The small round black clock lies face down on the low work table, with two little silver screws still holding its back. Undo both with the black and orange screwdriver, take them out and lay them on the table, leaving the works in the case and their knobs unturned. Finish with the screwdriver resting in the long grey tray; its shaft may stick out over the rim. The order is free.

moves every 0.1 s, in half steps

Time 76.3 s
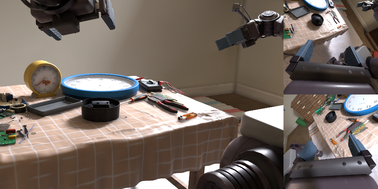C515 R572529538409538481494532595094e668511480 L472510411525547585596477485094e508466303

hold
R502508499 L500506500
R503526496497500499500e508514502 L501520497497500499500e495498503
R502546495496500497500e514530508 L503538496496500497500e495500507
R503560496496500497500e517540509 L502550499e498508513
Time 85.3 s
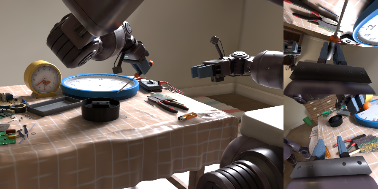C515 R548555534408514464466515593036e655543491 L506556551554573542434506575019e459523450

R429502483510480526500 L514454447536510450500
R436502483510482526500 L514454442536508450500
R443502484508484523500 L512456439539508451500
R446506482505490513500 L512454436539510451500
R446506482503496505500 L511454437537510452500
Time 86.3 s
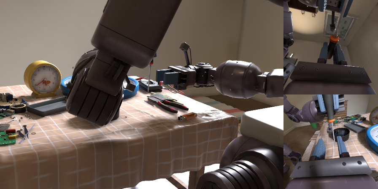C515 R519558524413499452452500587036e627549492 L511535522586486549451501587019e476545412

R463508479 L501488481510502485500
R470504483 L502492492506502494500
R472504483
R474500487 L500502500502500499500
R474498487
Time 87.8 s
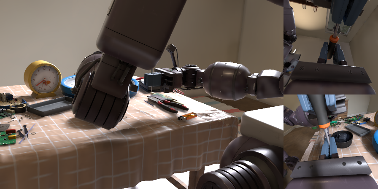C515 R506559517412499452452501588002e619550492 L511533519585477547452499588019e479546411

hold
hold
hold
hold
hold
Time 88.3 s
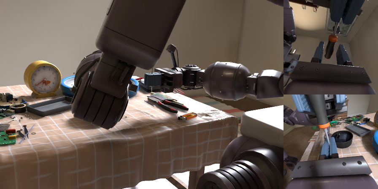C515 R506559517413499452452500587002e619550492 L511533519586478547452500588038e479546411

L502500499497500504500
L503498501493500513500
L504496503486500524500
L504496503481500536500
L503494501477500545500
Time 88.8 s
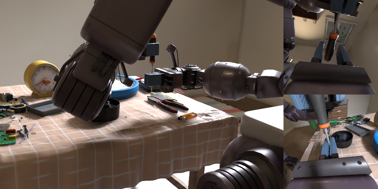C515 R506559517413499452452500587002e619550492 L512532520588501548452499588038e470542411

L503494501473502550500
L503494501471502551500
L500494500472500552500
L499494498472500552500
L497494499470500553500
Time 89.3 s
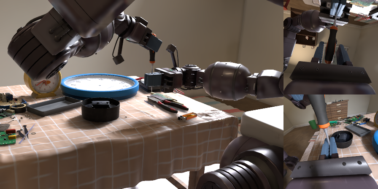C515 R506559517413499452452500587002e619550492 L512531520574553541452500588038e448525420

L497496499470500553500
L496500497471502551500
L496502497471502551500
L495502498470500553500
R500500500 L495500496472500552500
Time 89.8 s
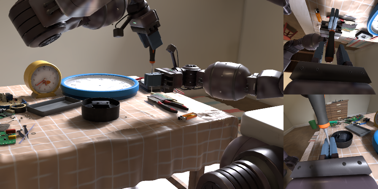C515 R506559517413499452452500587002e619550492 L511531519539590522451500587038e442511440

L495498496473502550500
L494498497476502543500
R500500500 L495496498479500537500
L496498497483500528500
L497498499488500520500e509476536
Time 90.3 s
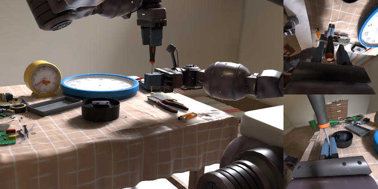C515 R506559517413499452452500587002e619550492 L510530519508600504452500587038e446503457

L499500498493500513462
hold
L500500500
hold
hold
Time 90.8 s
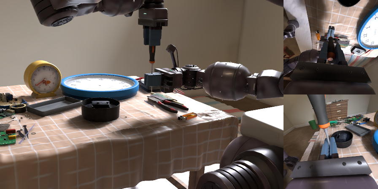C515 R506559517412499452452501588002e619550492 L510530518502600501452500587020e446501460

hold
hold
hold
hold
hold
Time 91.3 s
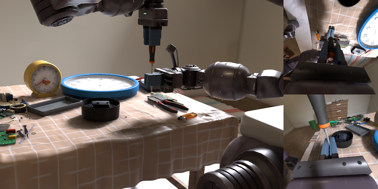C515 R506559517412499452452501588002e619550492 L510530518503600501451500587020e446501460

R500500500503500501534
hold
hold
hold
hold
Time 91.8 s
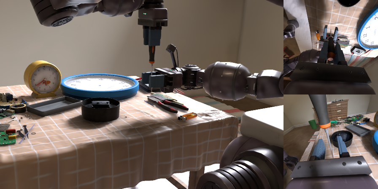C515 R506559517413500452452500587036e619550492 L510530518503600501451500587020e446501460

hold
R515500506
R538500520
R564498533
R582496537
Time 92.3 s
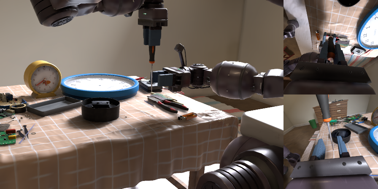C515 R516559521412500452452500588036e624549492 L510530518503600501451500587020e446501460

R585494529501508493500 L494500501500496500500
R572490515504518482500 L479502503498488501500
R563484497507526476500 L458504503498476501500
R560482489507528476500 L441506505498466501500
R561480487507528476500 L430508507499462503500
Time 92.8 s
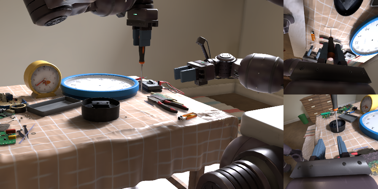C515 R535555523406518470470503595036e647547488 L500531519502600501435501576020e443500456

R561480487506528474500 L427510509499462503500
R561478487507528476500 L426510507499466503500
R559478488507528476500 L426510507498470501500e476486470
R550482488504524479500 L435510506498474501500
R539488492503518485500 L450508505501480502500
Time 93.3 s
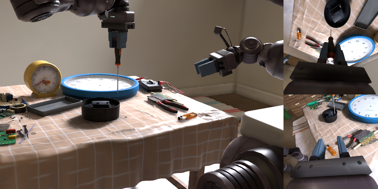C515 R550550519408539494494501600036e667540480 L481534521501600500416501555020e437498447

R525494495503510489500 L470506503501488502500
hold
R502500499
hold
R500500500
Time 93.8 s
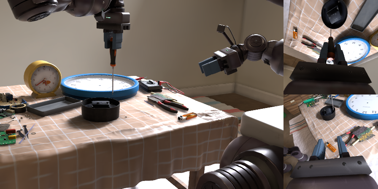C515 R552549519409542497497500600036e669539477 L479534521500600500414500552020e437498446

Le495486503
Le485462506
L498498501e480444509
Le478440510
Le483442510
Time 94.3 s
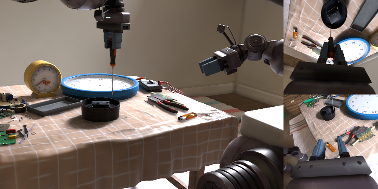C515 R552549519409542497496500600036e669539478 L479534522500600500415500552020e433488448

Le486442512
Le489442513
Le491444512
L498498501500498500500e493446513
Le496446514
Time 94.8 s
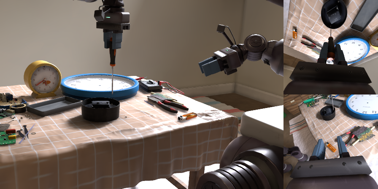C515 R552549519409542497496500600036e669539478 L479534522500600500414500552020e430473451

Le499446514
L500500500e502448515
Le503448517
Le504448516
Le507448517
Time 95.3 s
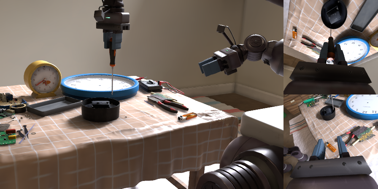C515 R552549519409542497496500600036e669539478 L479535522500600500414500552020e431459455

L498496501e510448517
Le510450517
Le513450520
Le514460517
hold
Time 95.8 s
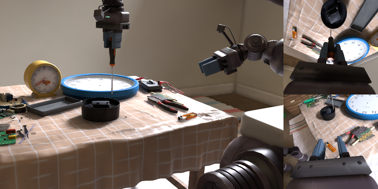C515 R552549519409542497496500600036e669539478 L479534522500600500415500552020e434446460

hold
hold
hold
hold
L499498498502546499500
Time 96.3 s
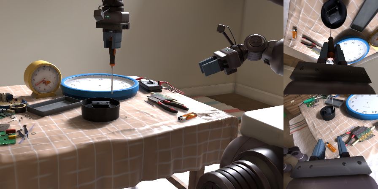C515 R552549519409542497496500600036e669539478 L479534522500600500416500555020e434446460

L500498496502592499500e498496497
L499496494500612500500
L500494496500614500500e499494498
L499496494500614500500
L500496496500612500500e498496497
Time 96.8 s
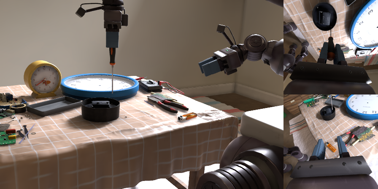C515 R552549519409542497496500600036e669539478 L478533520500600500504500600020e433445459

L500498496499612498500
L501498497499614498500e499496498
L499500498500614500500
L500498500502614499500e499496498
L499500498501614497500
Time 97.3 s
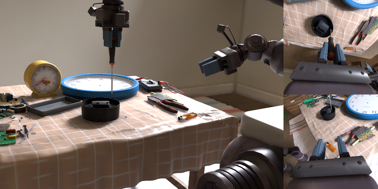C515 R552549519409542497496500600036e669539478 L478533520500600500588500547020e433444459

L500500500500614500500e500496500
L500500500500614500500
L501498502500614500500e500496500
L500500500499596498500
L500500500500552500500
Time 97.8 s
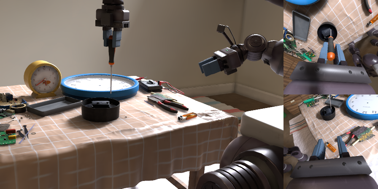C515 R552549519409542497496500600036e669540478 L479533520500600500590500455020e433444459

L500500500500516500500
hold
hold
L504510507
L506520515500502500500
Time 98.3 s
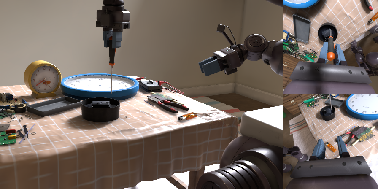C515 R552549519409542497496500600036e669539478 L479534521500600500588500453020e433445460

L505528513e511510519
L500528504502502499500
L500520500
L500512500
hold
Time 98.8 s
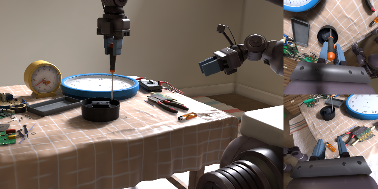C515 R552549519409542497496500600036e669539478 L479540522500600500588500452020e435448462

hold
hold
hold
L499506498
L498514497
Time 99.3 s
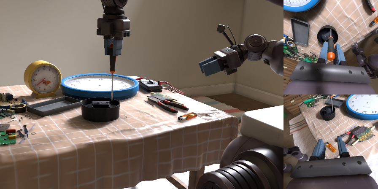C515 R552549519409542497496500600036e669539478 L479540522500600500588500452020e435448462

L499514498
L500510500
L500506500
L500508500
hold
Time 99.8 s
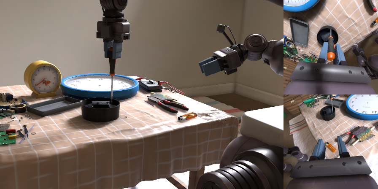C515 R552549519409542497496500600036e669539478 L479542522500600500588500452020e435450463

hold
hold
hold
L499510498
L499514498500492500500
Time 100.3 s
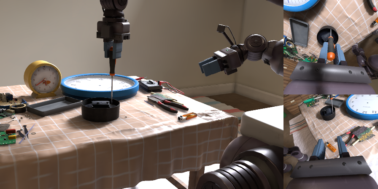C515 R552549519409542497496500600036e669539478 L479542522500600500588500452020e435450463

L497514499500454500500
L497514499498414501500e501506502
L496514497498392501500e501504502
L495514496499388503500e499506498
L494514494500386500500e498510497
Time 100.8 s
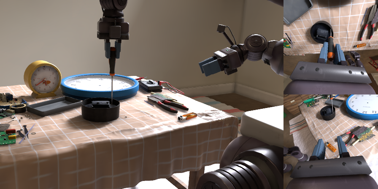C515 R552549519409542497496500600036e669539478 L479542522500600500595500532020e435450463

L496514493500386500500e498510497
L499514494498386501500e495510496
L499514494498386501500e496510497
L499514494498386501500e499510498
L499514494498388501500e498510497
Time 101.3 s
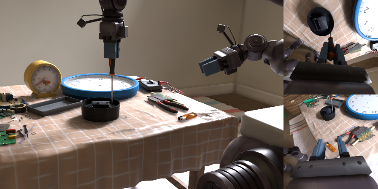C515 R552549519409542497496500600036e669539478 L478542521499600500530500595020e434451461

L501514493499388498500e498510497
L501514493499386498500e499510498
L502514495497386499500e500510500
L502514495497386499500e500512500
L502514495497386499500e500512500
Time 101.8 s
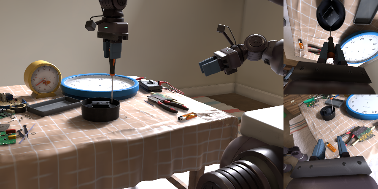C515 R552549519409542497496500600036e669539478 L479542520500600501426500567020e434452461

L502514495498386501500e500514500
L503514496497388499500e501514502
L503514498499388498500e501514502
L503514498499386498500e501514502
L503514498499386498500e500514500
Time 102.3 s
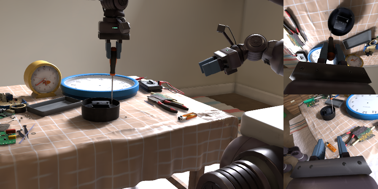C515 R552549519409542497496500600036e669539477 L480542520500600501404500471020e433453460

L502514499499386498500e500514500
L502514499499386498500e500514500
L501514502499386498500e500514500
L501514502499386498500e500516500
L501514502500388500500e500516500
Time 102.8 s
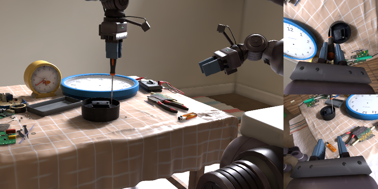C515 R552549519409542497496500600036e669539478 L480542521499600500476500403020e433455460

L498514501500388500500e499514498
L497514499500386500500e498512497
L496512500500394500500e498512497
L497506499500432500500e498506497
L499496498500478500500
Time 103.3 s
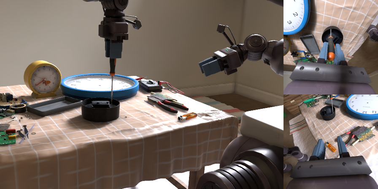C515 R552549519409542497496500600036e669539478 L480542521500600500554500416020e433457460

L501488497500518500500
L502480499500546500500
L502486499499578498500e499486498
L501496497499602498500e501488502
L501500497500612500500
